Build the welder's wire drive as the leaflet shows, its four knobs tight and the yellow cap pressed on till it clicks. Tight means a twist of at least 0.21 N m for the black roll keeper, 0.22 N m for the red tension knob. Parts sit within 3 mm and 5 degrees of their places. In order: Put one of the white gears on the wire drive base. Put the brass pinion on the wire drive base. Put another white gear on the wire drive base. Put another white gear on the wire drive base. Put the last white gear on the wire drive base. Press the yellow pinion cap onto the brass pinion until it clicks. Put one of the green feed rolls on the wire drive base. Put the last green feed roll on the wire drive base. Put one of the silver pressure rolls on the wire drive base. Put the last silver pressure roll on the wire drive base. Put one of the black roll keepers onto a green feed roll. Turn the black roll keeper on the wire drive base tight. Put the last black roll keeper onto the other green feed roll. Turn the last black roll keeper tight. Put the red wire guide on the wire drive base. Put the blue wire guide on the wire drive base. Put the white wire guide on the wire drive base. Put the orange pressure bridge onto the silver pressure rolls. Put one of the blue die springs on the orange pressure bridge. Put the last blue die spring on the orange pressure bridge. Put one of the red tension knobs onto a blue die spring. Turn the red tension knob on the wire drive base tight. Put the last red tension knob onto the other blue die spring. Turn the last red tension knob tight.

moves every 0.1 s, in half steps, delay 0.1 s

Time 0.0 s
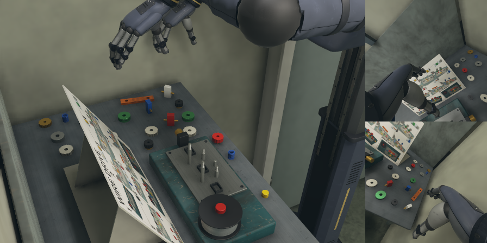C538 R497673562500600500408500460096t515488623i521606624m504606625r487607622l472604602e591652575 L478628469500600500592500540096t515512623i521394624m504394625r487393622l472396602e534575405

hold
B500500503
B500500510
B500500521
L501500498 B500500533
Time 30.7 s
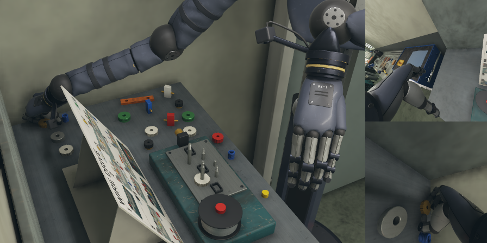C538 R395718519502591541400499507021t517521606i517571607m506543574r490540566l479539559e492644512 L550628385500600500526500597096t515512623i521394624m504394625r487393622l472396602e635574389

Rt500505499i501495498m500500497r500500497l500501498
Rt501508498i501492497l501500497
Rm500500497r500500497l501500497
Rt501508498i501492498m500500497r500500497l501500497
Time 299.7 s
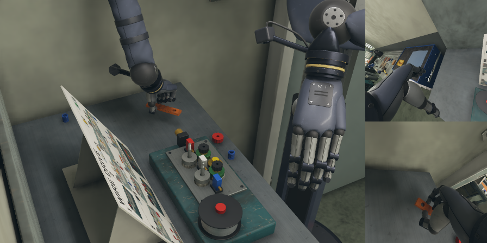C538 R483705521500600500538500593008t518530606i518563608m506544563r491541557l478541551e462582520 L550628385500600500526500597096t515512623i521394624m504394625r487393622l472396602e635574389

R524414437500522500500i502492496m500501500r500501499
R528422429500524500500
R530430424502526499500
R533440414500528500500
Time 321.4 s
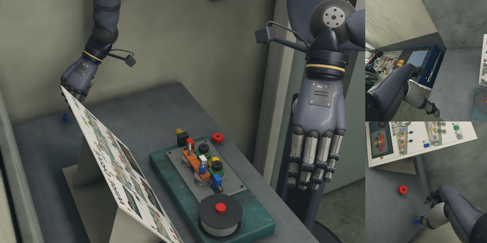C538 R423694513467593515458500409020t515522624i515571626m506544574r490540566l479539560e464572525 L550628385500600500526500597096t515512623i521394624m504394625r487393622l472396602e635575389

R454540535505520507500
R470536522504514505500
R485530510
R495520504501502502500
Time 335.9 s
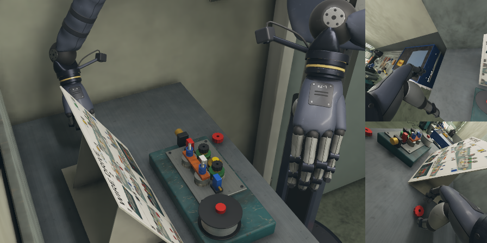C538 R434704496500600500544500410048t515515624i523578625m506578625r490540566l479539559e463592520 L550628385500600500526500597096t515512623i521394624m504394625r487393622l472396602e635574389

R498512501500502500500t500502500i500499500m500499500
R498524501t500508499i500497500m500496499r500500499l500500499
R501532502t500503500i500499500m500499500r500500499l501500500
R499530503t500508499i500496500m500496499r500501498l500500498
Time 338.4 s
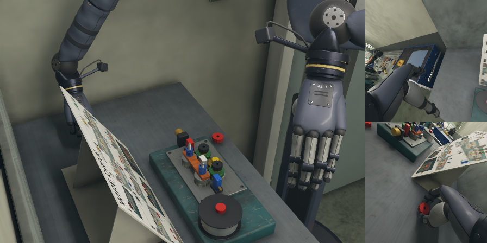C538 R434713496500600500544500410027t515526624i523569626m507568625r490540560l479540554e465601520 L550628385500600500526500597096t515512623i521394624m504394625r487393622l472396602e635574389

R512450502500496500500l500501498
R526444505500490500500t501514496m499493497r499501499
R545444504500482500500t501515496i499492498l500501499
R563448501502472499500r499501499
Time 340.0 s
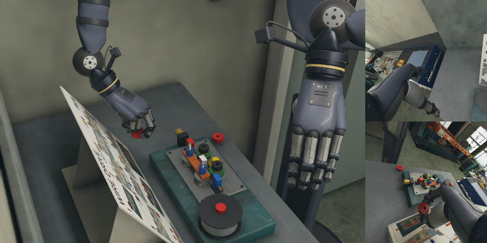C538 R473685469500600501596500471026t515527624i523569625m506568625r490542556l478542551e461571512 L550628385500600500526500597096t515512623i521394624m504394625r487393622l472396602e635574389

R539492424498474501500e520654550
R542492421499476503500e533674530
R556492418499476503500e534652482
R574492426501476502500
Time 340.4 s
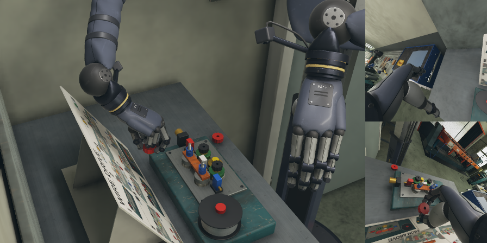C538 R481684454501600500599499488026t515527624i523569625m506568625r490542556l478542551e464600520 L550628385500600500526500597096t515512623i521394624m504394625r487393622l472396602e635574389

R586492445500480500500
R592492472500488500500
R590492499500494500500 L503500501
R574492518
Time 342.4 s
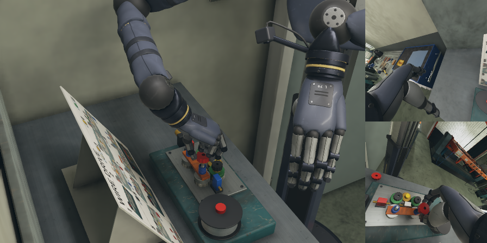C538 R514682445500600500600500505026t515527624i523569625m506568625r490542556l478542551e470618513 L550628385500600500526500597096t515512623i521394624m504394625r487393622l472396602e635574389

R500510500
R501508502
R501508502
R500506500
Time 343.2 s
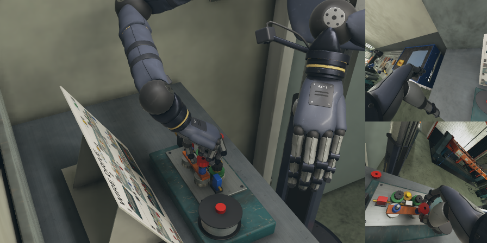C538 R514685445500600500600500505026t515527624i523569625m506568625r490542556l478542551e471619513 L550628385500600500526500597096t515512623i521394624m504394625r487393622l472396602e635574389

R501500502500552500500e495470541
R500500500500550500500t502514496i499493498m500493497
R500500500500530500500t501505499i500498499m500498499
R500500500498502501500t501499500i500501500m500501500
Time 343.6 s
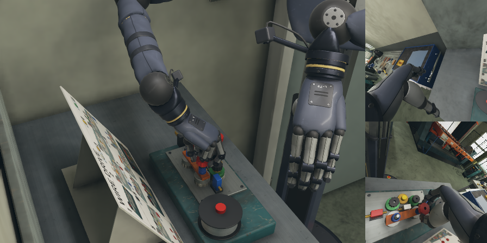C538 R514686445500600501596500471026t513527624i523568625m506568625r490543556l478542551e469614520 L550628385500600500526500597096t515512623i521394624m504394625r487393622l472396602e635574389

R500502500498454501500t501498500i500503500m500502500
R500502500500412500500t501497500i500504500m500503500
R500500500500392500500m500503500
R502498499501388502500t500498500i500501500
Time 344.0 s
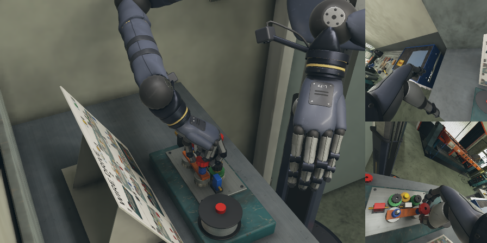C538 R514686445500600500600500499032t514524624i524571625m506570625r490543556l478542551e470618515 L550628385500600500526500597096t515512623i521394624m504394625r487393622l472396602e635574389

R502498499501386502500t500498500r500498503l501498502
R501498497503386501500r500499504l501497503e515528408
R502498499503388501500t501499500r500498506l501498506e502496407
R502500499501388502500r500499503e490468405
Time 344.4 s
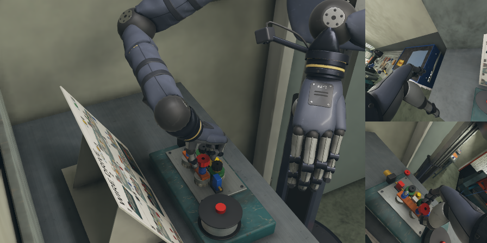C538 R514686445500600499569500573036t514522624i524572625m506572625r490542559l479540553e474627497 L550628385500600500526500597096t515512623i521394624m504394625r487393622l472396602e635574389

R500500500500388500500r500500502l500499503e487452408
R500500500500388500500r500500502l500500502e492448413
R500498500501390502500l500500502e497446417
R501500502501390502500r500500502e504442417
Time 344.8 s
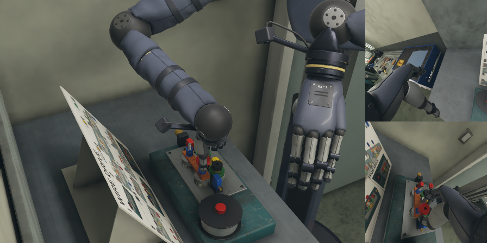C538 R514686445500600499493501600036t515521624i524572625m506572625r490541563l479539557e472618477 L550628385500600500526500597096t515512623i521394624m504394625r487393622l472396602e635574389

R501500502503390501500r500500502l500500501e506438422
R499500503503390501500t500504500i500497500m500496500r500499502l500500501e508448439
R499500503503390501500i500496500m500495500
R501500504500398500500t500504500i500496500m500495500e502478482
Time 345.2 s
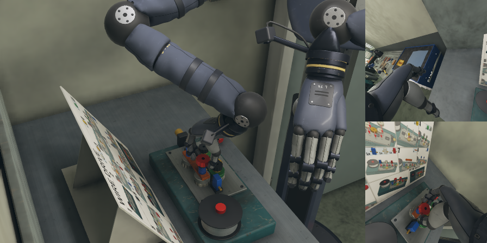C538 R514686445500600500423500563034t515522624i524572625m506572625r490541565l478539559e473606462 L550628385500600500526500597096t515512623i521394624m504394625r487393622l472396602e635574389

R501500504500436500500t500499500i500496500m500498500
R501500502500486500500i500498500m500501500
R500500500500544500500t500507499i500497500m500497499r500500499l500500499
R502500499500588500500t501516496i499494498m500493497r500500497l501500497
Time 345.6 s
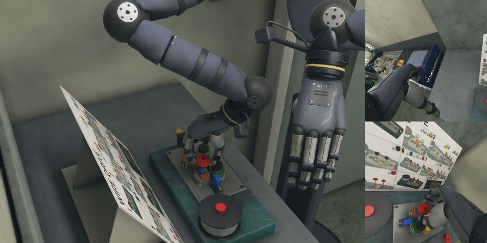C538 R514686445500600500402500520030t515523624i524568625m506568625r490540566l478539560e473603460 L550628385500600500526500597096t515512623i521394624m504394625r487393622l472396602e635574389

R502500499500610500500t502519495i499492498m500491497
R500500500500614500500t503519495i499491497m500491497r500500497l501501497 L500500500
R498500501500612500500r500500497l501501497
R498500501500612500500e482498537
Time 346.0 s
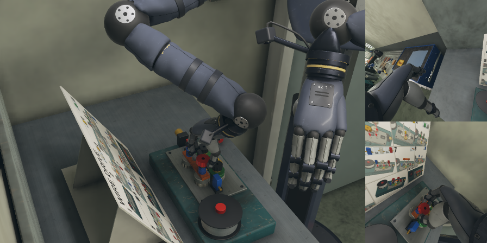C538 R514686445500600500440500580027t514526624i524568625m506568625r490540563l479539557e472606463 L550628385500600500526500597096t515512623i521394624m504394625r487393622l472396602e635574389

R498500501499612498500r500500497l500500498
R498500501499612498500r500500497l500500498
R498500501500612500500
R499500503500612500500t504518495r500501498l500501498
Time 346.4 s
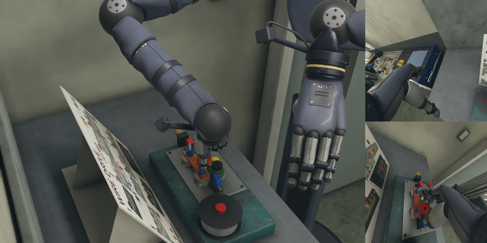C538 R514686445500600500518500598026t514526624i524567625m506567625r490540559l479540554e468606473 L550628385500600500526500597096t515512623i521394624m504394625r487393622l472396602e635574389

R499500503499612498500
R499500503499612498500e477468582
R499500503500612500500r499501499l500501499
R499500503498614501500
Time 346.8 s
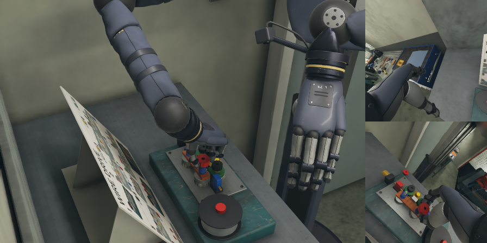C538 R514686445500600500584500554026t515526624i524567625m506567625r491541557l479541552e463602488 L550628385500600500526500597096t515512623i521394624m504394625r487393622l472396602e635574389

R500500504498614501500
R500498504497604499500i498491498r500502499
R501498504499566498500
R501498504499526498500
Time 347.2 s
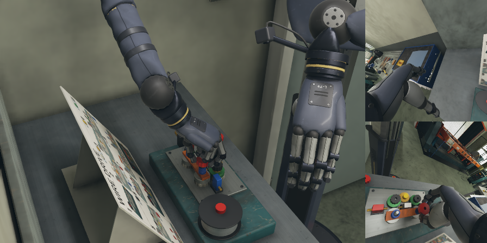C538 R514686445499600500597501477026t515526624i524567625m506567625r490542556l478542551e461594505 L550628385500600500526500597096t515512623i521394624m504394625r487393622l472396602e635574389

hold
hold
R503498501500498500500t503514496i499493498m500493497
R503500503500490500500t501505499i500498499m500498499
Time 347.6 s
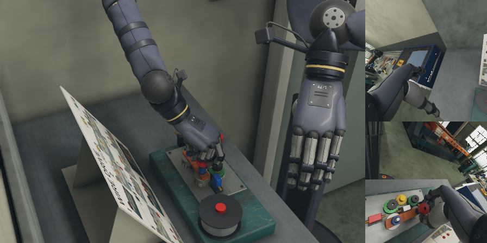C538 R514686445500600500594500466027t515526624i524568625m506567625r490543556l478542551e461592507 L550628385500600500526500597096t515512623i521394624m504394625r487393622l472396602e635574389

R501500504500452500500t500499500i500501500m500501500
R501500502500412500500t500498500i500502500m500503500
R503500501500392500500t500497500i500503500m500503500e506536422
R501498497500388500500i500503500m500503500
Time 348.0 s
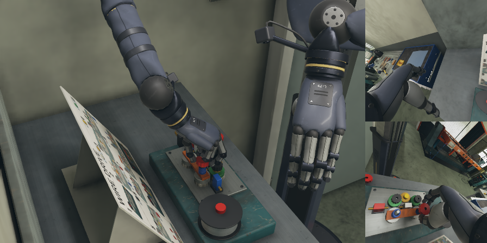C538 R514686445500600500600500499030t515524624i524569625m506569625r490543556l478542551e461596501 L550628385500600500526500597096t515512623i521394624m504394625r487393622l472396602e635574389

R499498498501386502500m500502500
R500500500501388502500
R500500500501388502500m500501500r500500503l500499501
R500500500501388502500
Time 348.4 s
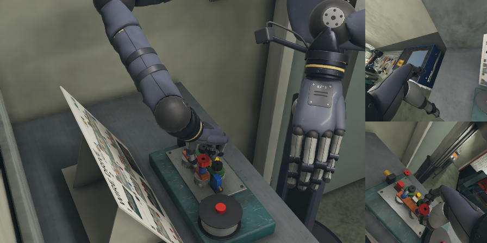C538 R514686445500600500569500572035t515522624i524572625m506572625r490543556l478542551e464603484 L550628385500600500526500597096t515512623i521394624m504394625r487393622l472396602e635574389

R499500498501388502500r500500503l500499501e525512428
R500500500501388502500i500501500r500497504l501499505
R501500497501388502500
R502500499500388500500r500498503
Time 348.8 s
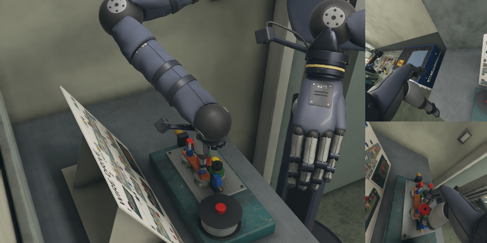C538 R514686445500600500494500600036t515522624i524572625m506572625r490542560l478540553e469606470 L550628385500600500526500597096t515512623i521394624m504394625r487393622l472396602e635574389

R500500500498388501500r500500502l500500502
R500500500498388501500t500503500i500496500m500496500r500500504l500499503e512490470
R500500500499388503500t500504500
R502498499501396502500t500504500i500496500m500495500
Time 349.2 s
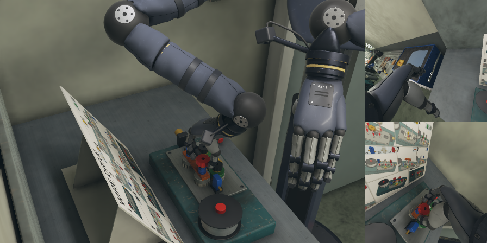C538 R514686445500600500430500571036t515522624i524573625m506572625r490540563l479540557e473606462 L550628385500600500526500597096t515512623i521394624m504394625r487393622l472396602e635574389

R503498501500436500500t500499500i500496500m500495500
R501500502500486500500i500496500m500501500
R500502500500544500500t500504499i500498499m500498499
R502500499500588500500t501513498i499496499m500496498r500500498l500501498
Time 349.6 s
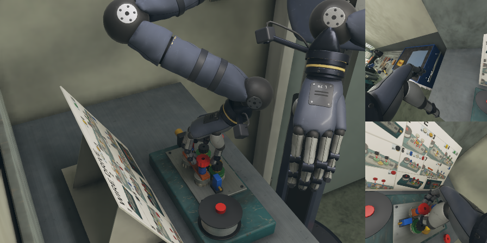C538 R514686445500600500402500521030t515523624i524568626m506568626r490540566l479539559e473604461 L550628385500600500526500597096t515512623i521394624m504394625r487393622l472396602e635574389

R502500499500608500500t502520495i499493498m500491497r500500497l501500497e500512511
R500500500500612500500t502519495i499491498m500490497l501501497
R498500501500612500500i498489497m499489496r500500497l501501497
R499500503500612500500r500500497
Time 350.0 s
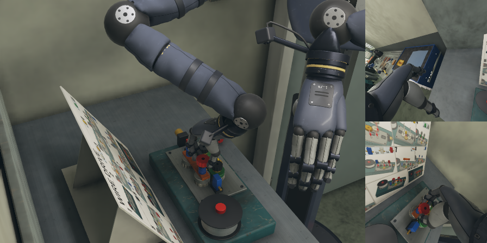C538 R514686445500600500440500580026t515527624i524568625m507568625r490540563l479539557e472606463 L550628385500600500526500597096t515512623i521394624m504394625r487393622l472396602e635574389

R499500503500612500500t503518495l500500498
R501500502499610498500i499491498m500491497r500500497l500500498
R501500502499610498500
R501500502498610501500r500501497l500501498e473476569
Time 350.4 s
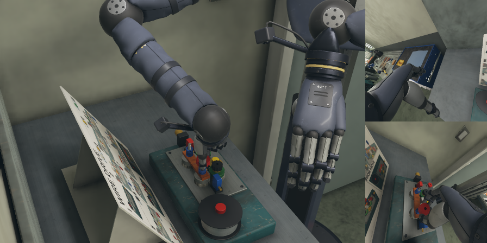C538 R514686445500600500518500598026t515526624i524567625m506567625r490540560l479540554e468607473 L550628385500600500526500597096t515512623i521394624m504394625r487393622l472396602e635574389

R501500502498610501500
R501500502499610498500
R501500502499612498500r499501499l500501499
R501500502498612501500
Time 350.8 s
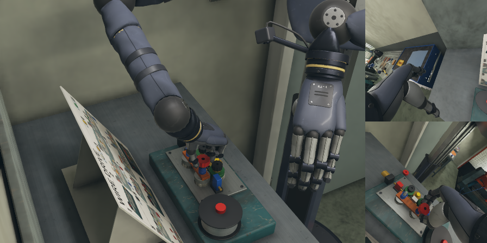C538 R514686445500600501584500554026t515526624i524566625m506567625r490541557l479541552e463602489 L550628385500600500526500597096t515512623i521394624m504394625r487393622l472396602e635574389

R501500502498610501500
R501500502497602499500i498491497r500501499
R501498502497564499500
R501498502498524501500
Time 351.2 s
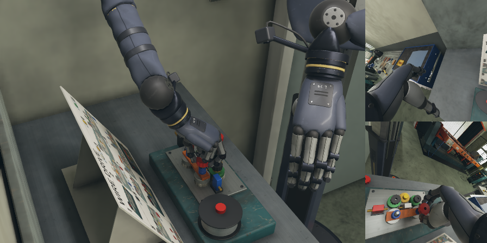C538 R514686445500600501597500477026t515526624i524566625m506567625r490542557l478542551e461594505 L550628385500600500526500597096t515512623i521394624m504394625r487393622l472396602e635574389

hold
hold
Rt502514496i499493498m500493497
R501500502500488500500t501505499i500498499m500498499
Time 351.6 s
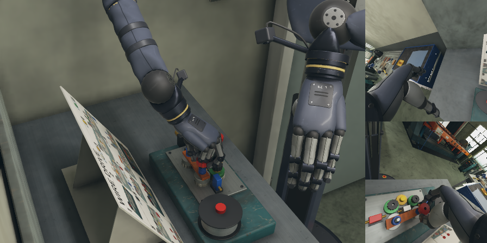C538 R514686445500600501594500466026t515526624i524567625m506567625r490542556l478542551e461593507 L550628385500600500526500597096t515512623i521394624m504394625r487393622l472396602e635574389

R501500502500450500500t500499500i500501500m500501500
R503500501500412500500t500498500i500502500m500502500
R502500499500394500500t500497500i500503500m500503500e507538424
R499500498500388500500t500498500
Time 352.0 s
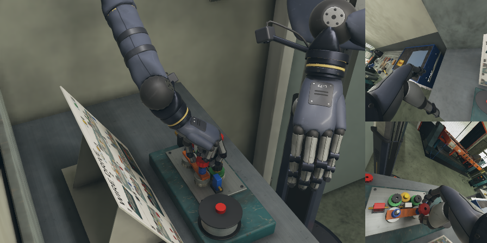C538 R514686445500600500599500490029t515524624i524568625m506568625r490542556l478542551e461596502 L550628385500600500526500597096t515512623i521394624m504394625r487393622l472396602e635574389

R501500497500388500500
R502500499501388502500i500501500m500502500r500500503l500498502
R500500500501388502500t500499500i500501500r500499504l500498503
R500500500501388502500r500499503l501497504e524516420
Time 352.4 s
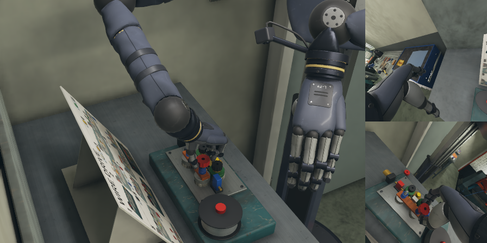C538 R514686445501600499569500573034t515522624i524571625m506571625r490542557l478541552e464604485 L550628385500600500526500597096t515512623i521394624m504394625r487393622l472396602e635574389

R500500500501388502500i500501500r500499506l501499505
R500498500501388502500r500499505
R502500499501388502500r500499505
R502500499499388503500r500500502l500500502
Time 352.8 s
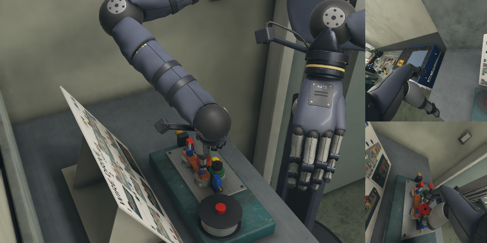C538 R514686445501600500494500600036t515521624i524572625m506573625r490541564l479539557e469607470 L550628385500600500526500597096t515512623i521394624m504394625r487393622l472396602e635574389

R500500500499388503500
R500500500498388501500t500504500i500497500m501496500r500500501e512490470
R503500501500390500500i500496500m501495500
R502500499500398500500t500504500
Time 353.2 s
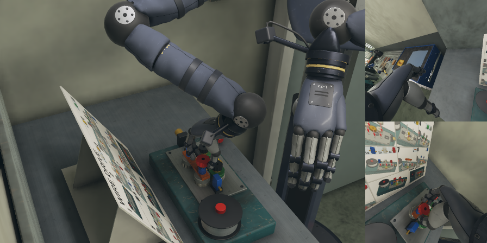C538 R514686445500600500423500563035t515522624i524572625m506572625r490540566l478539559e473607463 L550628385500600500526500597096t515512623i521394624m504394625r487393622l472396602e635574389

R501500502501436502500t500499500i500496500m500495500
R501500502498486501500i500496500m499500500
R500500500498544501500t500503500i499500500m500499500
R502500499500588500500t500511498i499497499m500496498r500500498l500500499e503502497
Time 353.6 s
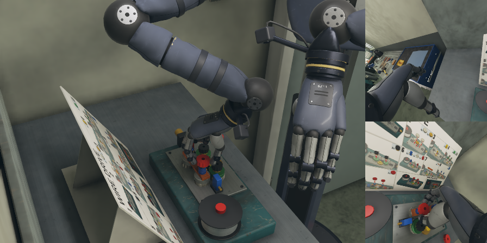C538 R514686445500600500402500522030t515523624i524568625m506567626r490540566l478539559e473605461 L550628385500600500526500597096t515512623i521394624m504394625r487393622l472396602e635574389

R502500499500608500500t501518496i499494498m500492497r500500497l501500497e499494498
R499500498500612500500t503520495i499491498m499491497
R500500500500612500500r500500497l501501497
R498500501499614498500t504519495i499490498m500489497r500500497l501501497
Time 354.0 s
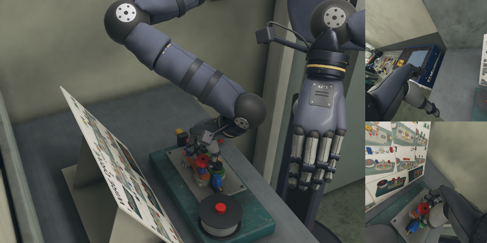C538 R514686445499600500440500580026t513526624i524568625m506567625r490540564l479539557e472605462 L550628385500600500526500597096t515512623i521394624m504394625r487393622l472396602e635574389

R498500501499614498500r500500497e476492548
R498500501500612500500m500490496r500500497l500500498
R498500501500612500500
R498500501500614500500t504520494r500501497l500500498
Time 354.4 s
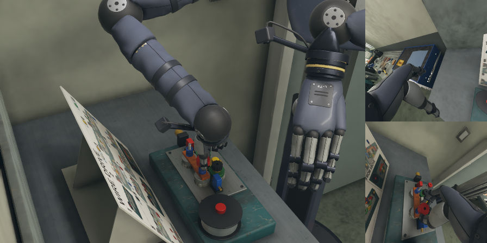C538 R515686445500600500517500598026t514525624i524567625m507566625r490540560l479540554e468604472 L550628385500600500526500597096t515512623i521394624m504394625r487393622l472396602e635574389

R498500501499614498500
R497500503497612499500
R499500503498612501500r500501498l500501499
R499500503500612500500
